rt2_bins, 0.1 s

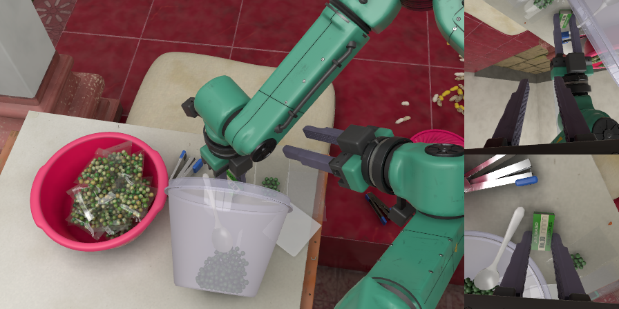R 469 -260 406, 0 0 -100, -68 -74 0, 26. L 359 -258 570, 68 -47 -56, 56 83 0, 35. Camera 367 147 1198, 12 -50 -85, -99 -16 -4

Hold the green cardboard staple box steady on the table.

0 128 128 138 128 128 128 180 128 128 128 128 128 128 145
